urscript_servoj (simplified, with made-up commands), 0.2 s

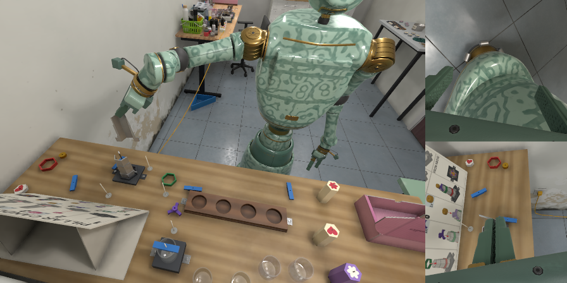R joints 73 67 -46 89 84 -137 -51, 498 -618 1129, 15 -69 -71, -98 -21 0, 2. L joints -26 2 16 48 109 -30 123, 39 289 473, 39 -18 -90, 61 -68 40, 110. Torso joints 337. Base. Camera 933 -250 1522, -68 -11 -72, -19 98 3
right: servoj([1.2730, 1.1727, -0.8073, 1.5471, 1.4693, -2.3963, -0.8857])
right: rq_move(250)
left: servoj([-0.4559, 0.0435, 0.2829, 0.8373, 1.9078, -0.5218, 2.1488])
left: rq_move(0)
set_torso([0.337])
set_base([0.000, 0.000, 0.0000])

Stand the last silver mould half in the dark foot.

right: servoj([1.2841, 1.1340, -0.8222, 1.4404, 1.4486, -2.4391, -0.8021])
right: rq_move(255)
left: servoj([-0.4558, 0.0432, 0.2837, 0.8367, 1.9086, -0.5225, 2.1474])
